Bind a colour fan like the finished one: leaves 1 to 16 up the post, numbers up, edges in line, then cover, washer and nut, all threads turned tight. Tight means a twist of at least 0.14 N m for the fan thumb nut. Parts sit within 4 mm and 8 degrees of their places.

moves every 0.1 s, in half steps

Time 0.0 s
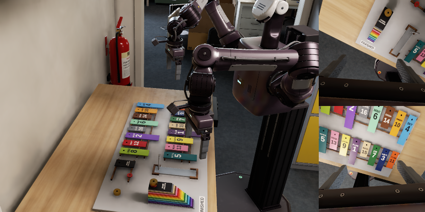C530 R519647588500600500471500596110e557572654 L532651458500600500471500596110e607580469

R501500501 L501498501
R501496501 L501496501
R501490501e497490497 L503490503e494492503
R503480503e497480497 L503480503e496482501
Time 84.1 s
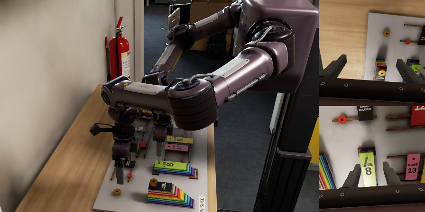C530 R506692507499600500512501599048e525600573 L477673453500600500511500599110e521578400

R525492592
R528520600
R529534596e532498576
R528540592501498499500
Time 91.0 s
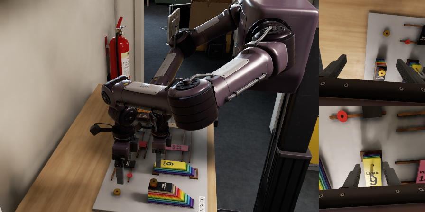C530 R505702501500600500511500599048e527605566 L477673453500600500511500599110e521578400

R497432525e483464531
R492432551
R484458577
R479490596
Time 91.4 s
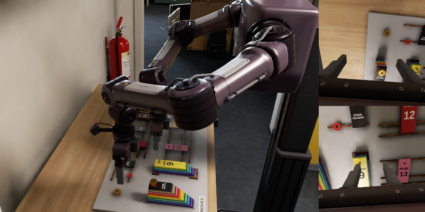C530 R502691514500600500511500599048e525598578 L477673453500600500511500599110e521578400

R479508605
R480514603
R480516603e522486561
R480518603e522484555
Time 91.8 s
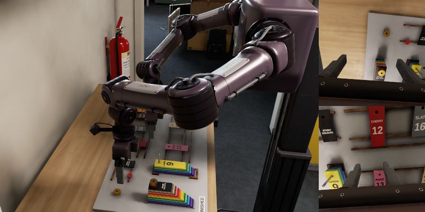C530 R497694534500600500511500599048e530595594 L477673453500600500511500599110e522578400

R479518602e523488548
R480518603e525490544
R479518605500502500500
R477518604
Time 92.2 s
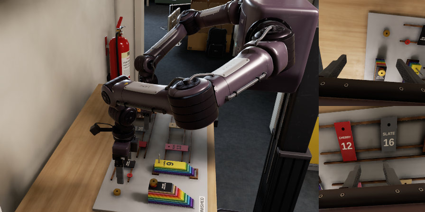C530 R491699560500600500511500599048e536592605 L477673453500600500511500599110e522578400

R479518602
R480516601
R479516602e506492511
R479518602
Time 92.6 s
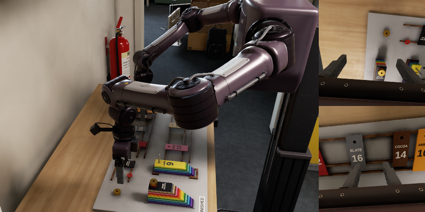C530 R485703583500600500511500599048e540591610 L477673453500600500511500599110e522578400

R479516602
R480516601
R479516599
R480516595
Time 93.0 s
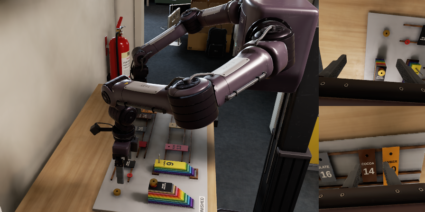C530 R480707603500600500511500599048e540592610 L477673453500600500511500599110e522578400

R484512577
R491508552
R496502527
hold
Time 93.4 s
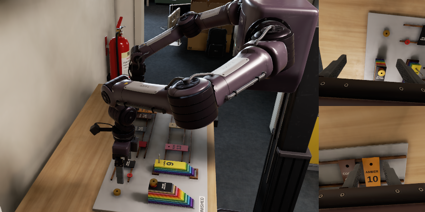C530 R477709616500600500511500599048e537595605 L477673453500600500511500599110e522578400

hold
hold
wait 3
R504496496
hold
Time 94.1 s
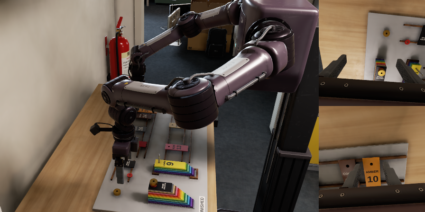C530 R477709615500600500511500599048e537595605 L477673453500600500511500599110e522578400

hold
hold
R506514497
R506526497
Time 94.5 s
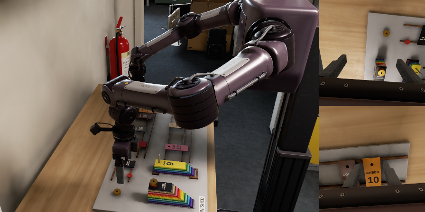C530 R477711615500600500511500599048e537596604 L477673453500600500511500599110e522578400

R506520497
R504506499
R506500500
hold
hold
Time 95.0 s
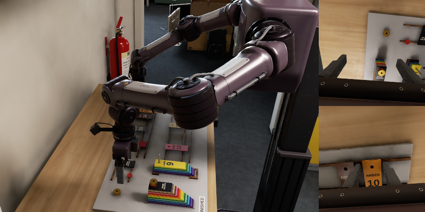C530 R477713615500600500511500599048e536598601 L477673453500600500511500599110e522578400

R504498499500500500486
hold
hold
hold
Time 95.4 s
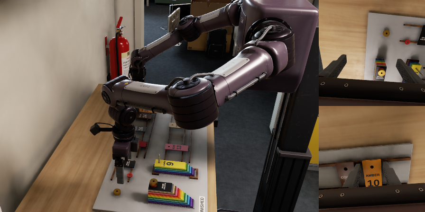C530 R477713615500600500511500599040e536598601 L477673453500600500511500599110e522578400

hold
hold
R504494499
R504472499500500500493
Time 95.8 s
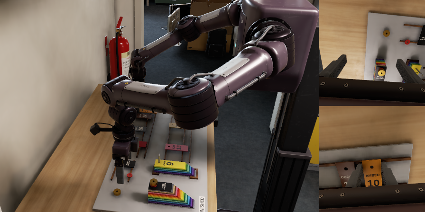C530 R477712615500600500511500599039e536598601 L477673453500600500511500599110e522578400

R507450490500500500504
R514448457499500499500e513460538
R522458421e509468528
R526472402497500497500
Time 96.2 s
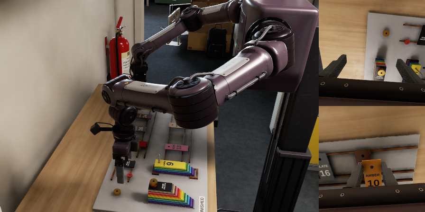C530 R480703606500600499511500599039e540590611 L477672453500600500511500599110e522578400

R526480396
R526484396497500497500
R526484396496500496500
R526484396e484504482
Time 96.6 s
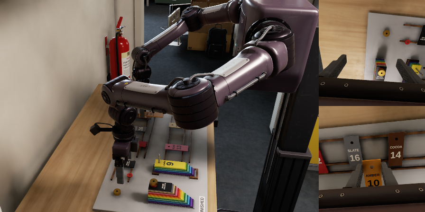C530 R486699580503600497512503599039e541590611 L477673453500600500511500599110e522578400

R526484396496500499500e481504479
R527484398496500499500e478508473
R527484398497500497500e477508469
R526484396497500497500
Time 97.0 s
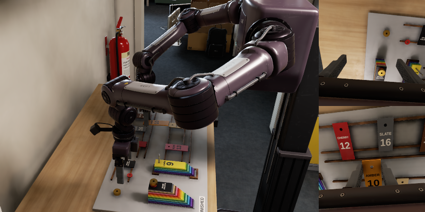C530 R492696557504600495512505599039e537591607 L477673453500600500511500599110e522578400

R524484398497500497500
R524484398494500497500
R526484399
R527484398497500497500
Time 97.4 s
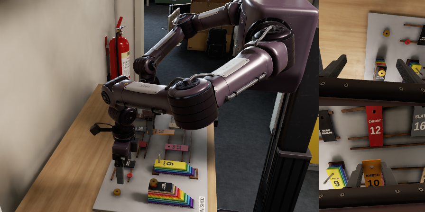C530 R497692534506600492512507599039e532595598 L477673453500600500511500599110e522578400

R527484398497500497500e471508438
R526486399497500497500e472506437
R524488401496500499500e477510432
R524494409496500499500
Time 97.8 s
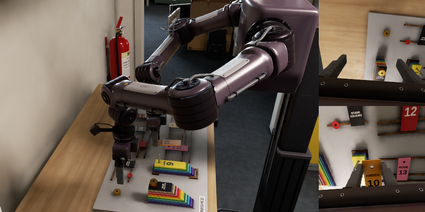C530 R503690511508599490512509599039e526597584 L477673453500600500511500599110e522578400

R522500423
R516510449499500499500
R508516474
R503514491
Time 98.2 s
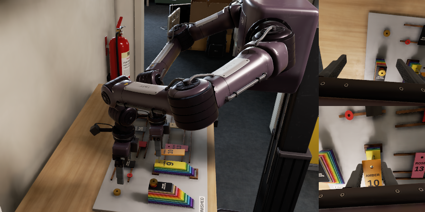C530 R505693501509599489512510599039e525600574 L477673453500600500511500599110e522578400

R501508499
R501506501
R504506501
hold
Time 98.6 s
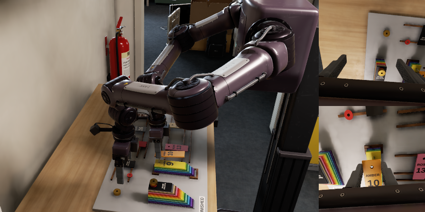C530 R505694501509599489512510599039e526601573 L477673453500600500511500599110e521578400

hold
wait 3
R500500506
hold
hold
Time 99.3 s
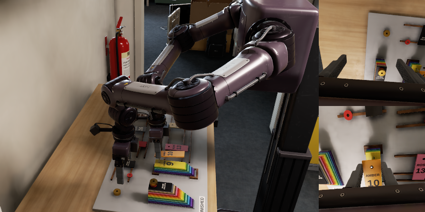C530 R505694501509599489512510599039e526601573 L477673453500600500511500599110e522578400

R503510503
R501526501501500501500
R501542501513500510500
R503548500521500518500
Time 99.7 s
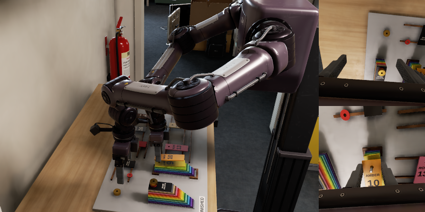C530 R505700501506600493512506599039e526603570 L477673453500600500511500599110e522578400

R501534501516500513500
R503514500506500506510
R503502503500500500509
hold
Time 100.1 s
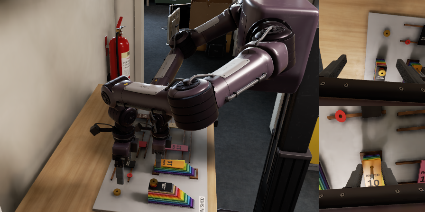C530 R505705501500600500512500599039e527605565 L477673453500600500511500599110e521578400

hold
hold
hold
hold
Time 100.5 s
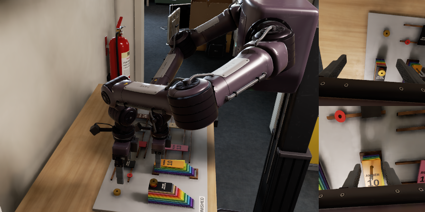C530 R505705501501600500512500599048e527605565 L477673453500600500511500599110e521578400

hold
R503474500
R503450506e487476513
R506436525e486468537
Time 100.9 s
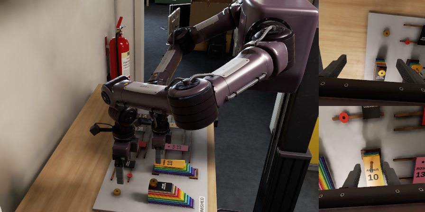C530 R505698502501600500512500599048e526602567 L477673453500600500511500599110e521578400

R512436551
R515462576
R518492596
R521508602500500500500
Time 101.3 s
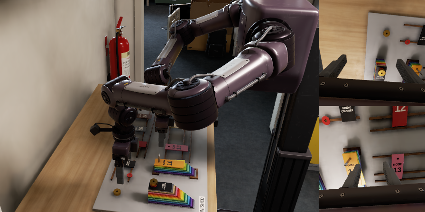C530 R508691520500600500512500599048e527598584 L477673453500600500511500599110e521578400

R521514602e534488583
R521516602e538486579
R520516600e543486576
R521516599e546486570
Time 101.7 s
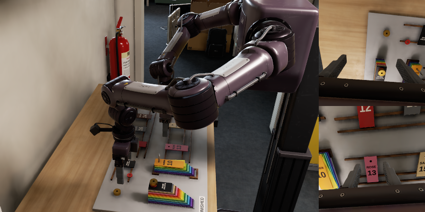C530 R512695539500600500512500599048e536595603 L477673453500600500511500599110e522578400

R520516600e549482567
R521516602e553482563
R520514600e554480556
R521516599e554480550
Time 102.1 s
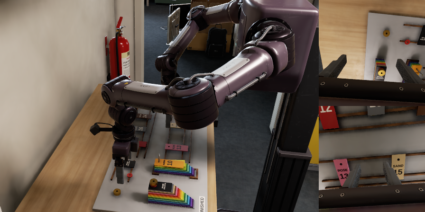C530 R516699565500600500512500599048e548591618 L477672453500600500511500599110e522578400

R520516600e554480545
R520516600e553480538
R521516599e550480532
R520516597
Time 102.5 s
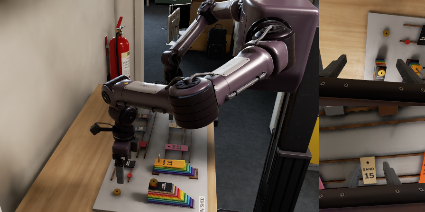C530 R519702584500600500512500599048e560586627 L477672453500600500511500599110e522578400

R518514599
R518514599
R521516599
R520516597
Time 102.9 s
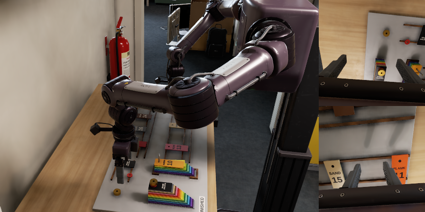C530 R523706609501600500512500599048e570583631 L477673453500600500511500599110e522578400

R518514593
R515510573e510492504
R512506551e501494501
R505502524
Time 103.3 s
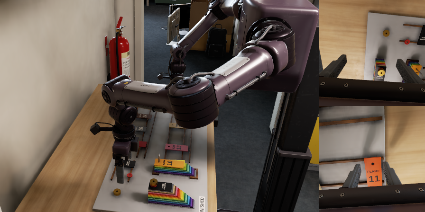C530 R526709624500600500512500599048e574582633 L477672453500600500511500599110e521578400

R503498506
hold
hold
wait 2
R500500497
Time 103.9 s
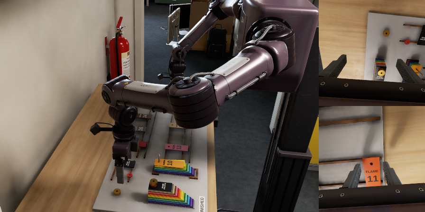C530 R526709624500600500512500599048e574582633 L477673453500600500511500599110e521578400

R500500494
hold
hold
hold
R504512499
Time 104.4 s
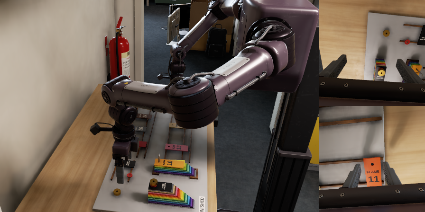C530 R526709624500600500512500599048e574582633 L477673453500600500511500599110e521578400

R504524499
R503520500
R503508500
R501502499
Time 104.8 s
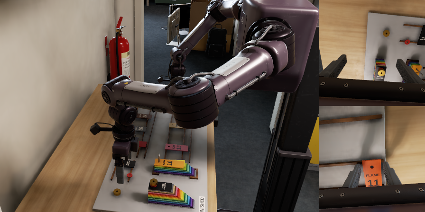C530 R526713624500600500512500599048e572584632 L477673453500600500511500599110e521578400

hold
hold
R501498499500500500486
hold
hold
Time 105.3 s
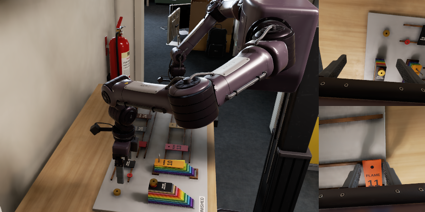C530 R526713624500600500512500599048e572584632 L477673453500600500511500599110e521578400

hold
hold
hold
R503494500501500501493
R501474499501500501504
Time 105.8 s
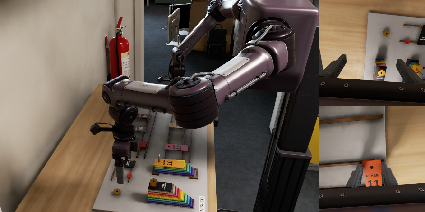C530 R526713624500600500512500599039e572584632 L477673453500600500511500599110e521578400

R500454492
R495450459499500499500
R489460425497500497500
R483472405497500497500e469504492
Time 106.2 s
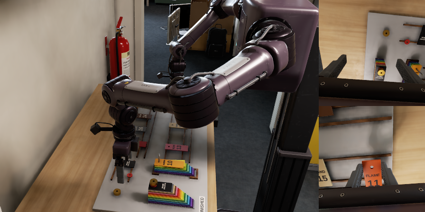C530 R525704618500600499512501599039e574581633 L477672454500600500511500599110e521578400

R482482398e459508488
R483486397497500497500e455514484
R485486398e450518479
R483486400496500499500e447516477
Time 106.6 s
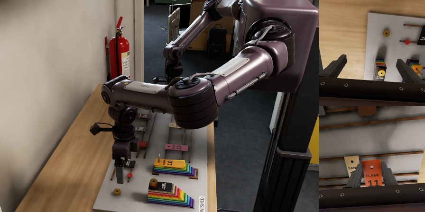C530 R521700593502600498512502599039e565583630 L477673453500600500511500599110e521578400

R483484400
R485486398497498497500
R485486396
R482486398497500497500
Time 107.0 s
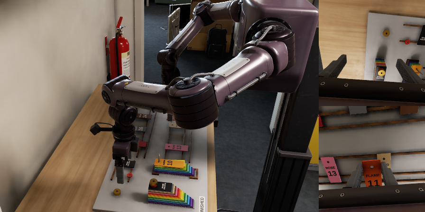C530 R517698573504600495511504599039e553588623 L477672453500600500511500599110e522578400

R483486400
R485486401496500499500e441516446
R483486400496500499500e441514440
R482486401e444516434
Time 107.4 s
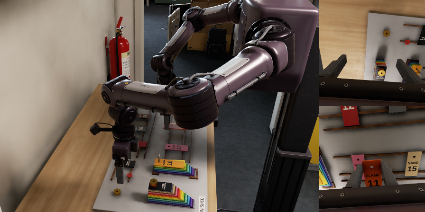C530 R513694548506600493511506599039e541592611 L477673453500600500511500599110e522578400

R483484400497500497500e448518430
R483484400e452514428
R485486401497500500500e455512423
R485486401496500499500
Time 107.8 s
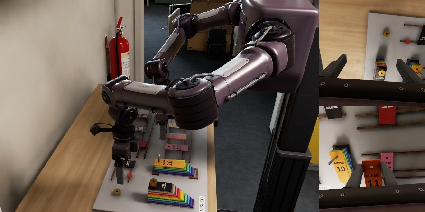C530 R509691525507599491511508599039e530595595 L477673453500600500511500599110e522578400

R483488403
R486494411499500499500
R489502425497500500500
R492510451497500500500
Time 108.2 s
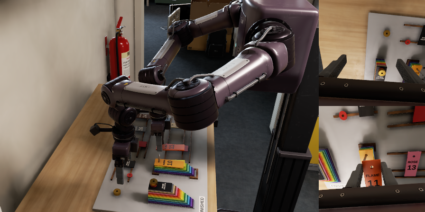C530 R506690507509599490512509599039e525598577 L477673453500600500511500599110e522578400

R497516477
R501514493
R503508500
R501506501
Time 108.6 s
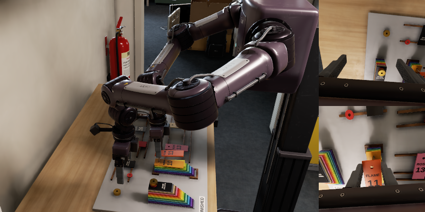C530 R505693501509599489512510599039e525600573 L477673453500600500511500599110e521578400

R500506500
hold
hold
hold
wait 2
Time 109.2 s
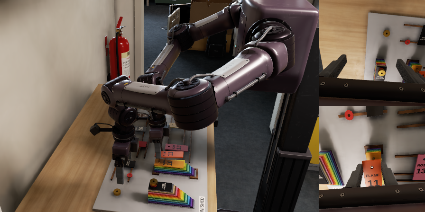C530 R505694501509599489512510599039e525600573 L477673453500600500511500599110e522578400

R503498503
R504498504
hold
hold
hold
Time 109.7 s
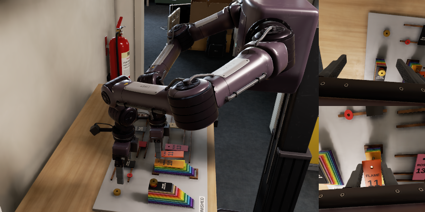C530 R505694501509599489512510599039e525600573 L477673453500600500511500599110e522578400

R500502503
R500506503500502500500
R501514501
R501520501501500501500e498502484
